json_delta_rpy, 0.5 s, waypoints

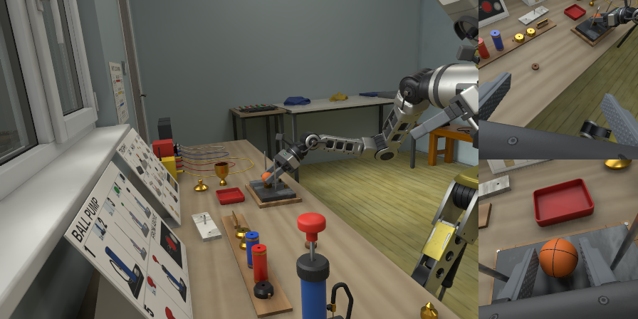R 443 -523 65, 80 -18 -57, -21 -98 0, 50. L 362 67 312, 34 -74 -58, -92 -40 -2, 110. Base. Camera 994 579 463, -37 -90 -25, -91 40 -8

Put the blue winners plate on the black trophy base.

{"right": {"position": {"x": -11.0, "y": 2.5, "z": 97.5}, "rotation": {"roll": 0.2, "pitch": 0.4, "yaw": 0.3}, "grip": 0.48}, "left": {"position": {"x": -0.1, "y": 0.0, "z": 0.0}}}
